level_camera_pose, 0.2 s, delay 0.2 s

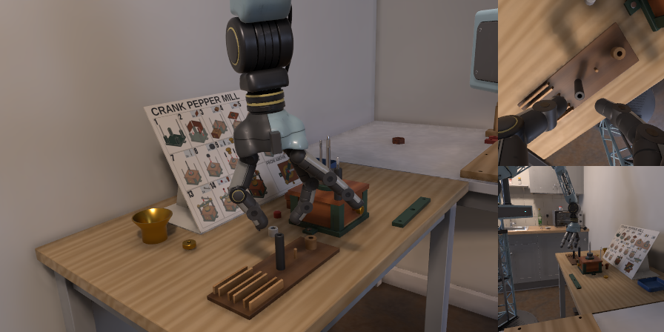R 33 281 676, 7 100 0, 99 -7 12, 36, tips 0 -31 175, 30 125 157, 0 29 178, -30 124 157. Base. Camera 1212, -2 28 96, 100 6 0
R508570419507600500599493512036t500500500i500500500m500500500r500500500 B500500500

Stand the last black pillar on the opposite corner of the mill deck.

R508572419506600500599494512033t500502501m500496500
